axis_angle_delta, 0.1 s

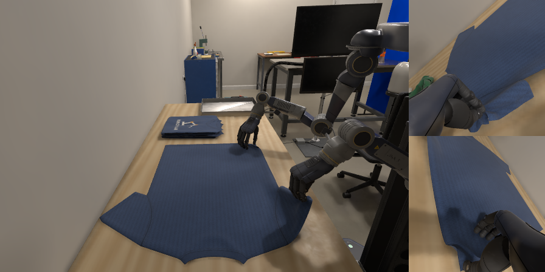R 493 -282 21, 0 0 -100, 68 73 0, 54, tips 15 12 125, 21 81 125, 4 81 125, -12 82 122, -27 84 109. L 398 191 90, 0 0 -100, -100 -4 0, 0, tips 12 -43 123, 21 -45 124, 1 -51 126, -12 -47 122, -27 -49 109. Base. Camera 646 801 570, 7 -91 -42, -100 -6 -3

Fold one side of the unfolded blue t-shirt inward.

right position: 0.0 0.0 -0.1; gripper: 5.4; thumb: 0.0 0.0 0.0; index: 0.0 0.0 0.1; middle: 0.0 0.0 0.0; ring: 0.0 0.0 0.0; little: 0.0 0.0 0.0
left position: 0.0 0.0 0.0; gripper: 0.1; thumb: 0.8 -3.0 -1.6; index: -0.2 1.6 -0.9; middle: 0.4 1.0 -0.6; ring: 0.0 -0.1 0.0; little: 0.0 0.0 0.0
base: 0.0 0.0 0.0
